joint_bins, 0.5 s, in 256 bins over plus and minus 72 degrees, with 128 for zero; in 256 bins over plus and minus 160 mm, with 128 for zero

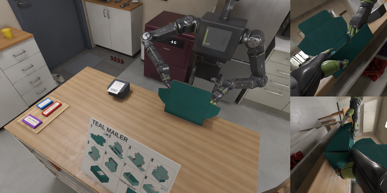R joints 59 53 -86 106 57 -21 -40, 503 -124 875, 63 5 -77, 0 100 6, 5, tips 15 43 124, 21 62 124, 4 64 124, -13 65 121, -27 76 109. L joints -5 31 -30 124 -1 -40 28, 418 99 861, 43 -20 -88, -81 35 -47, 74, tips 57 -59 110, 27 -143 97, 4 -153 102, -18 -144 98, -40 -122 87. Torso joints 460. Base. Camera 1264 99 1702, -62 -33 -71, -50 87 3

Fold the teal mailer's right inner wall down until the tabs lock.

127 128 128 127 128 129 128 0 128 128 128 128 128 128 128 127 128 128 127 128 128 128 128 144 162 131 138 175 130 120 194 128 128 128 128 128 127 128 128 128 131 125 126 125 129 129 128 128 128 128
